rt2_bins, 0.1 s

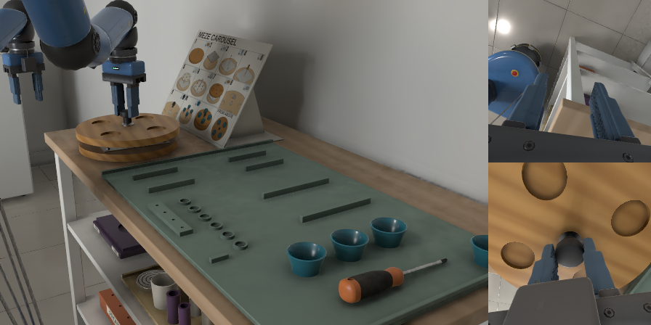R 487 106 92, 0 0 -100, 22 -98 0, 32. L 416 456 82, 0 0 -100, 100 -9 0, 50. Base. Camera -294 -987 429, 70 63 -34, 67 -74 0

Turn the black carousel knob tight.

0 128 128 128 128 128 86 252 128 128 128 128 128 128 120 128 128 128
